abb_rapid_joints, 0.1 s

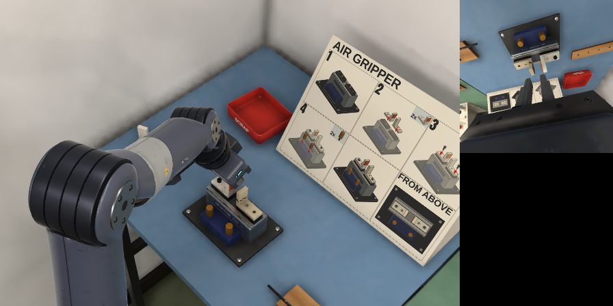R joints -13 20 98 -15 41 33, 516 67 976, 39 -8 -92, 19 98 -1, 19. Torso joints 462. Base. Camera -84 -328 1915, 53 35 -77, 56 -83 1
MoveAbsJ [-12.9,20.4,98.4,-14.7,40.7,32.9], vmax, fine, tool0;
g_MoveTo 18.8;
Set_torso [462.0];
Set_base [0.0,0.0,0.0];

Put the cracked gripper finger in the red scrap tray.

MoveAbsJ [-12.0,22.0,100.2,-16.8,37.6,36.8], vmax, fine, tool0;
Set_base [0.0,0.1,0.0];
